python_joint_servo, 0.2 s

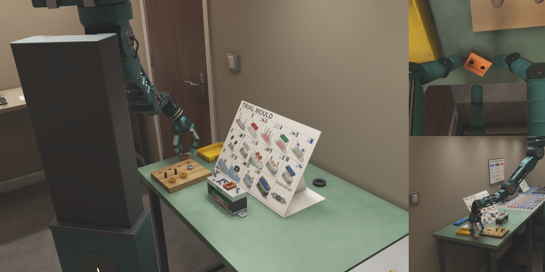R joints -9 39 39 -41 -79 -85, 581 7 43, 0 0 -100, -22 98 0, 50, tips 0 -33 152, 29 16 152, -29 17 153. Torso joints 831. Base. Camera -829 -498 746, 88 26 -39, 25 -97 -7
arm.servo_j([-0.155, 0.681, 0.684, -0.711, -1.371, -1.489])
arm.gripper.move(0.050)
arm.move_thumb(0.000, -0.033, 0.152)
arm.move_index(0.029, 0.016, 0.152)
arm.move_middle(-0.029, 0.017, 0.153)
torso.move(0.831)
base.move(0.000, 0.000, 0.000)

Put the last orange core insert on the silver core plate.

arm.servo_j([-0.155, 0.712, 0.573, -0.724, -1.310, -1.434])
arm.move_thumb(0.000, -0.034, 0.153)
arm.move_index(0.029, 0.017, 0.152)
arm.move_middle(-0.029, 0.017, 0.152)
